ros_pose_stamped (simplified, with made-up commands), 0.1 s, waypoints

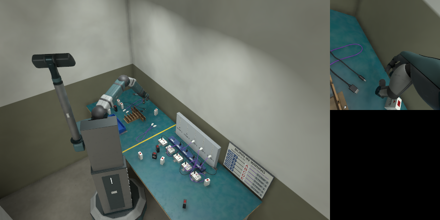R 602 -418 117, 0 2 -100, 76 -65 -1, 16, tips 17 26 106, 17 68 108, 6 44 74. Base. Camera -1281 -153 1617, 74 -18 -65, -23 -97 1
pose: {position: {x: 0.6017, y: -0.4182, z: 0.1166}, orientation: {x: -0.907, y: -0.420, z: -0.005, w: 0.009}}
gripper: {position: 0.0155}
thumb: {thumb_x: 0.0172, thumb_y: 0.0255, thumb_z: 0.1065}
index: {index_x: 0.0174, index_y: 0.0684, index_z: 0.1081}
middle: {middle_x: 0.0059, middle_y: 0.0437, middle_z: 0.0743}
base: {forward: 0.0000, left: 0.0000, turn_left: 0.000}

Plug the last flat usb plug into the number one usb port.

pose: {position: {x: 0.6143, y: -0.4170, z: 0.0642}, orientation: {x: -0.915, y: -0.403, z: -0.008, w: 0.003}}
gripper: {position: 0.0160}
thumb: {thumb_x: 0.0172, thumb_y: 0.0246, thumb_z: 0.1059}
index: {index_x: 0.0174, index_y: 0.0685, index_z: 0.1081}
middle: {middle_x: 0.0057, middle_y: 0.0438, middle_z: 0.0748}
base: {forward: 0.0001, left: 0.0000, turn_left: 0.000}
